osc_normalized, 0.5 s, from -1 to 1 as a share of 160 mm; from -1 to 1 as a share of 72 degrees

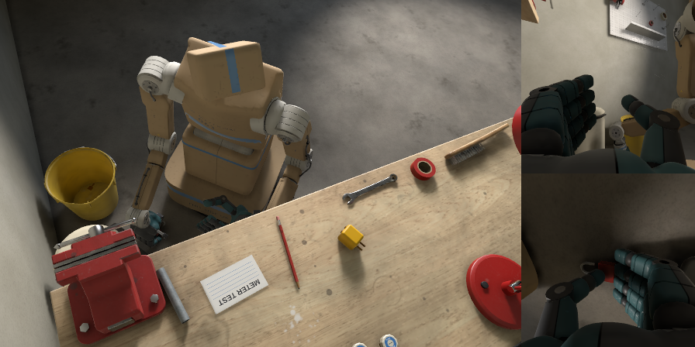R 426 -198 33, -19 3 -98, 96 -18 -20, 16, tips 0 -20 177, 43 22 182, 14 22 182, -14 22 182, -43 22 182. L 417 75 457, 31 -84 45, -94 -34 0, 50, tips 0 39 180, 43 -36 184, 14 -36 184, -14 -36 184, -43 -36 184. Camera 916 290 1707, -51 -7 -86, -34 93 13

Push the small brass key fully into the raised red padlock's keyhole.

[0.007, -0.018, 0.006, 0.000, 0.002, -0.042, 0.74, 0.000, -0.055, 0.023, 0.000, 0.025, 0.011, 0.000, 0.015, 0.012, 0.000, 0.015, 0.012, 0.000, 0.025, 0.011, 0.000, 0.000, 0.000, 0.000, 0.000, 0.000, 0.37, 0.000, 0.000, 0.000, 0.000, 0.000, 0.000, 0.000, 0.000, 0.000, 0.000, 0.000, 0.000, 0.000, 0.000, 0.000]
